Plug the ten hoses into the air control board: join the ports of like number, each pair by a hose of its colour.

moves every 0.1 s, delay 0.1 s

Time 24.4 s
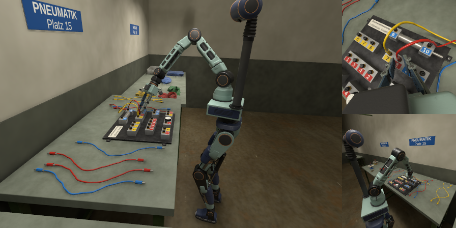C523 R456621560457581460434502575028e544501602

R502495502
R505488504501500501500
R508477507504497502500
R509468509508493504500
R504462511513489506500
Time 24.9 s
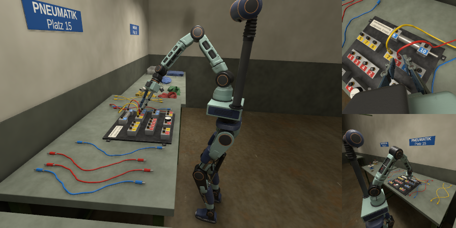C523 R458614563456582462432497573028e549497601

R497462513517485508500
R485468516520482509500
R474476520521481509500
R466482524523480508500
R462488526523479507500
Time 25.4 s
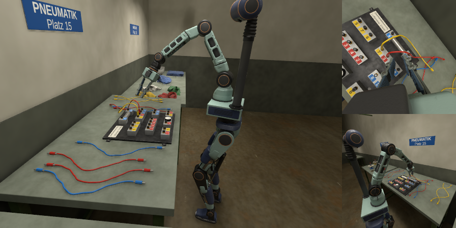C523 R450596573453586480415462536028e556489588

R461491525523480507500
R459493527524480506500
R459493527524479505500e476515492
R460495527523479504500
R460495527524480503500
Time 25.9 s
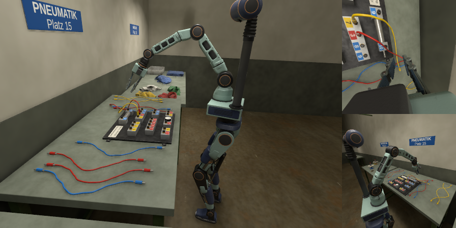C523 R430592587451587497414451487028e546495586

R460495527524481502500
R459495526524480501500
R460496526524480500500
R460496527524480499500
R460495526524481499500
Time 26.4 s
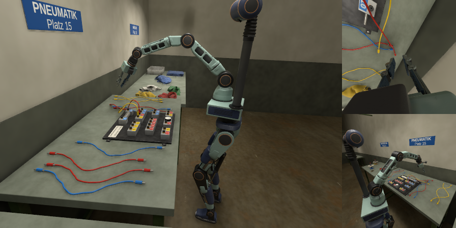C523 R407589604448584519431473433028e528513586

R464497523522483498500
R469497520519485498500
R477498514514490499500
R486498509508494500500
R493498504504497500500
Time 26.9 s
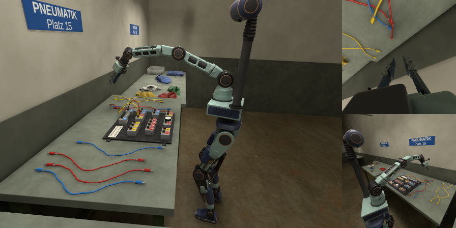C523 R393587614446578531449499414028e518531585

hold
hold
hold
B501499500
B508495500
